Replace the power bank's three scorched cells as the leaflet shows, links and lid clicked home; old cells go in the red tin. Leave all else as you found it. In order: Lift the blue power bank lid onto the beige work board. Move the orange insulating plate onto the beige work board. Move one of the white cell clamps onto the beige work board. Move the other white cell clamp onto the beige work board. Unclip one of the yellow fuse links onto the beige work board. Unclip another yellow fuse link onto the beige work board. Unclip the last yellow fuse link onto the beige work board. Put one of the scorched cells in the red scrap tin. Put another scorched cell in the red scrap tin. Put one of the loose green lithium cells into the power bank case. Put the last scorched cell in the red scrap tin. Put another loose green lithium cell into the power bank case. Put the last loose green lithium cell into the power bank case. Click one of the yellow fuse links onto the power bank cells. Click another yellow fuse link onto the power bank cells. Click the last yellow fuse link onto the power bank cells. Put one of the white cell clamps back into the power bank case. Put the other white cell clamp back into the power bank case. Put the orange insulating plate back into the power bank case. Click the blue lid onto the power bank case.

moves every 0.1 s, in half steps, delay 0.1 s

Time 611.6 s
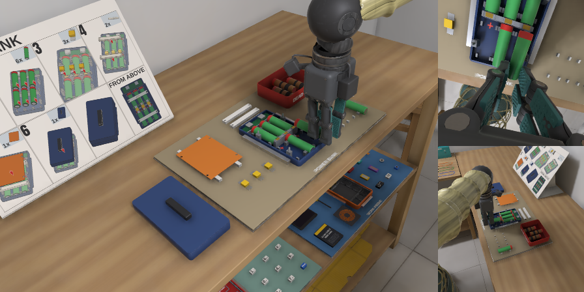C539 R540623407501600500573499568017e653534432

R498516501
R498516501
R499512503
R498510501
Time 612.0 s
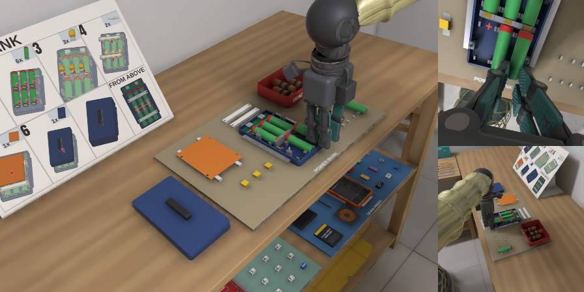C539 R540626407501600500573499568017e652535433

R498512501
R500512500e498512505
R500510500
R500512500
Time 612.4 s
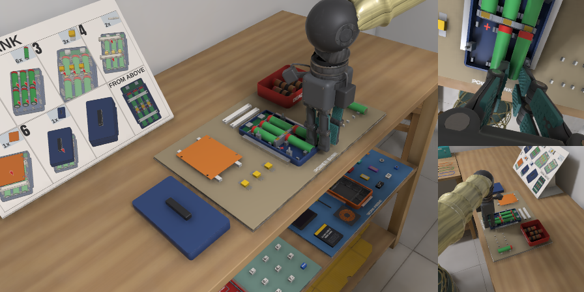C539 R540628407500600500573500568017e652537433

R499510498
hold
hold
R499502498497500499510
R499496498499500498505
